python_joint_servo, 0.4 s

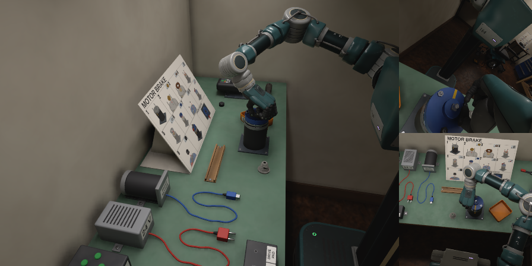R joints 108 21 -110 85 142 -95 -115, 445 -11 139, 0 -1 -100, -99 13 0, 1, tips 17 34 106, 19 57 108, 6 43 68, -10 40 61, -22 40 55. Torso joints 615. Base. Camera 422 813 682, 24 -77 -59, -96 -26 -4
arm.servo_j([1.892, 0.360, -1.922, 1.481, 2.481, -1.652, -2.006])
arm.gripper.move(0.001)
arm.move_thumb(0.017, 0.034, 0.106)
arm.move_index(0.019, 0.057, 0.108)
arm.move_middle(0.006, 0.043, 0.068)
arm.move_ring(-0.010, 0.040, 0.061)
arm.move_little(-0.022, 0.040, 0.055)
torso.move(0.615)
base.move(0.000, 0.000, 0.000)

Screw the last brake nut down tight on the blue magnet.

arm.servo_j([1.886, 0.214, -1.878, 1.514, 2.204, -1.934, -2.627])
arm.gripper.move(0.003)
arm.move_index(0.018, 0.059, 0.108)
arm.move_ring(-0.010, 0.040, 0.062)
arm.move_little(-0.021, 0.040, 0.055)
torso.move(0.616)
